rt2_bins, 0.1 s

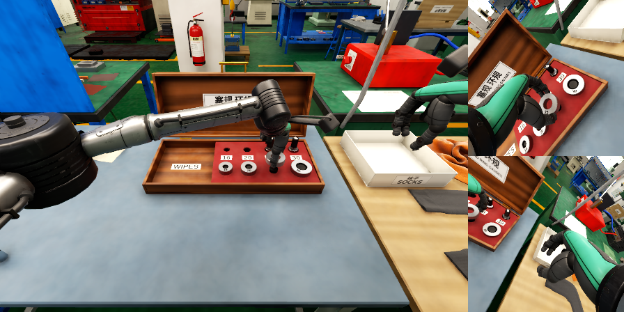R 492 -355 204, 0 0 -100, 100 -5 0, 32, tips 15 23 124, 24 70 125, 6 70 125, -10 40 66, -21 40 59. L 565 -113 89, 0 0 -100, -94 35 0, 44, tips 16 -16 124, 23 -75 126, 6 -75 126, -10 -42 56, -22 -42 51. Base. Head 0 33. Camera 151 0 449, 75 0 -66, 0 -100 0

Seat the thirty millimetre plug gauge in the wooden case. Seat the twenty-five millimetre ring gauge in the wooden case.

0 128 128 128 128 128 128 172 128 128 128 128 128 128 128 128 128 128 128 128 128 128 128 128 128 123 128 128 128 176 128 128 128 128 128 128 128 128 128 128 128 128 128 128 128 128 128 128 128 128
